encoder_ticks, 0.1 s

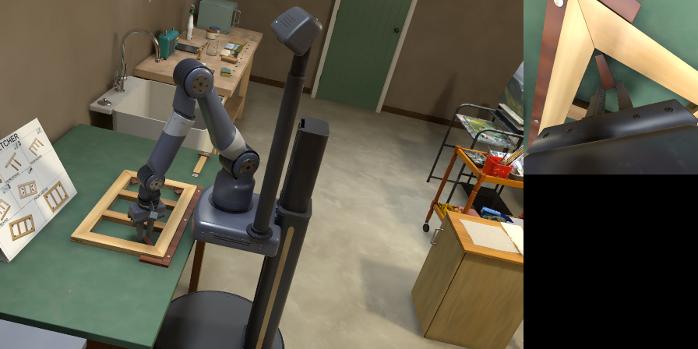R joints -39 42 116 -4 22 -92, 312 197 19, 2 -2 -100, 71 70 0, 22. Torso joints 538. Base. Camera -11 1493 1002, -1 -89 -46, -98 -9 20
1606,2521,3370,2005,2300,997,22,538,0,0,2048

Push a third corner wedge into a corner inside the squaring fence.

1594,2521,3372,2005,2298,1009,0,538,0,0,2048
